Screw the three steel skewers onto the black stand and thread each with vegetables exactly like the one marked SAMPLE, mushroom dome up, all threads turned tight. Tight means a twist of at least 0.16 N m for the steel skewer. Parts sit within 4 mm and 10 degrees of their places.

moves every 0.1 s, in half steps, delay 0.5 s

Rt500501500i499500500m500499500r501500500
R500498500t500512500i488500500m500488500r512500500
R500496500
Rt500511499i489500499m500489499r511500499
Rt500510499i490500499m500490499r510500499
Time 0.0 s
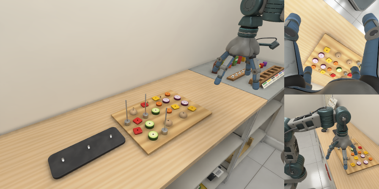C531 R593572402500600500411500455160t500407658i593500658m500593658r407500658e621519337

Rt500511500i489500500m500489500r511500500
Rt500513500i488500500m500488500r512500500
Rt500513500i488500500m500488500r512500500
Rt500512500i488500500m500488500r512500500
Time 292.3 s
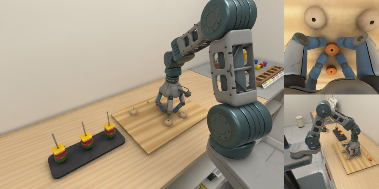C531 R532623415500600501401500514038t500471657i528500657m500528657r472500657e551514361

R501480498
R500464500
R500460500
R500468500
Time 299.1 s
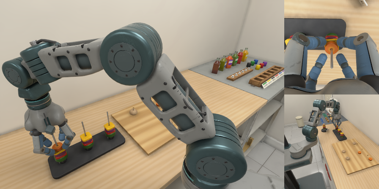C531 R427604344500600500401500514040t500470658i529500657m500529657r471500657e495524324

R567474561
R578486571
R579492574
R579496574
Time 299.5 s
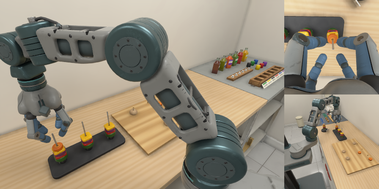C531 R428590345500600500401500514040t500470658i529500657m500529657r470500657e497521324

R580498572i500500499
R580502572
R579508574
R579518574
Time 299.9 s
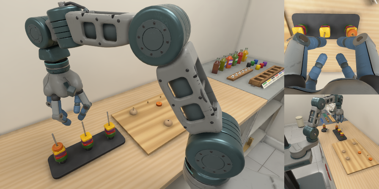C531 R442584358500600500401500514038t500471658i529500658m500529657r471500657e507516328

R578526571
R575532568
R573536567
R575540568m500501500
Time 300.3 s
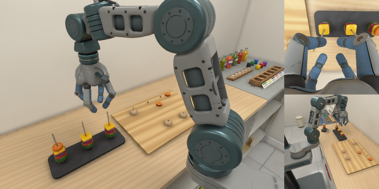C531 R459585374499600500401499514038t500471658i529500657m500528657r471500657e519513334

R575540568
R573540567
R573540567
R575540568
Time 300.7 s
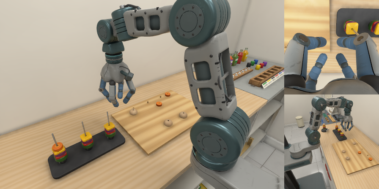C531 R476591389500600500401500514038t500471658i529500657m500528657r471500657e528512340

R575540568
R573540567
R574538566
R570536564
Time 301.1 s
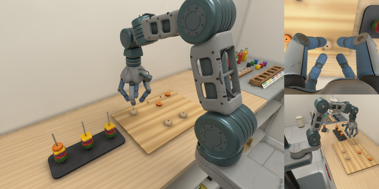C531 R492599404500600500401500514039t500471658i529500657m500529657r471500657e534512348

R564534558
R548526543
R528516527
R512506513
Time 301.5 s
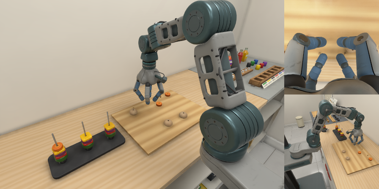C531 R508608418500600500401500514039t500471658i529500657m500529657r471500657e539515358

hold
hold
hold
R499514497
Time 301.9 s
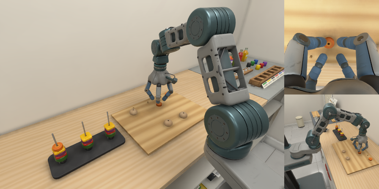C531 R520615429500600499401500514039t500471658i529500657m500529657r471500657e544519368

R499528497
R500532500
R500530500
R500526500
R500518500
